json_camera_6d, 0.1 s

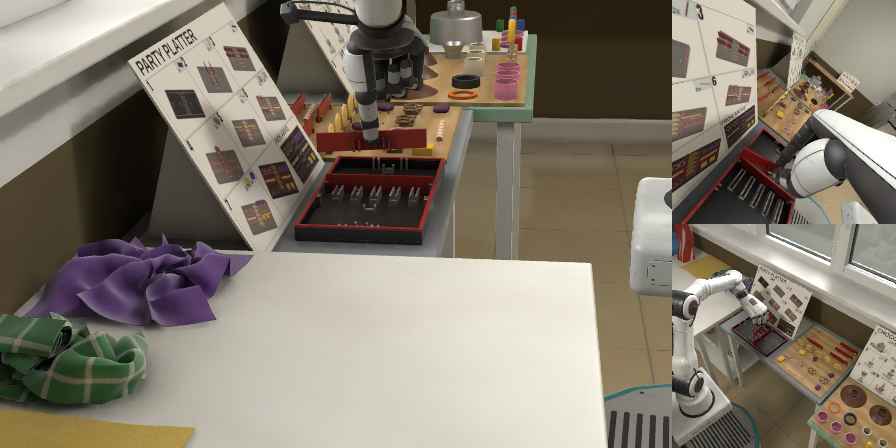R 51 -137 1570, 5 90 43, 8 -43 90, 0, tips 21 55 176, 24 75 178, 9 64 89, -15 61 79, -31 59 72. Base. Camera 1266, -4 -93 -35
{"arm": {"position": [0.051, -0.137, 1.570], "rotation": [-0.995, 0.008, 0.095, 0.082, -0.433, 0.898], "gripper": 0.000, "thumb": [0.021, 0.055, 0.176], "index": [0.024, 0.075, 0.178], "middle": [0.009, 0.064, 0.089], "ring": [-0.015, 0.061, 0.079], "little": [-0.031, 0.059, 0.072]}, "base": [0.000, 0.000, 0.000]}

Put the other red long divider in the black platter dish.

{"arm": {"position": [0.052, -0.105, 1.538], "rotation": [-0.976, -0.032, 0.214, 0.207, -0.425, 0.881], "gripper": 0.000, "thumb": [0.022, 0.065, 0.173], "index": [0.025, 0.064, 0.174], "middle": [0.009, 0.064, 0.089], "ring": [-0.015, 0.061, 0.079], "little": [-0.031, 0.059, 0.072]}, "base": [0.000, 0.000, 0.000]}
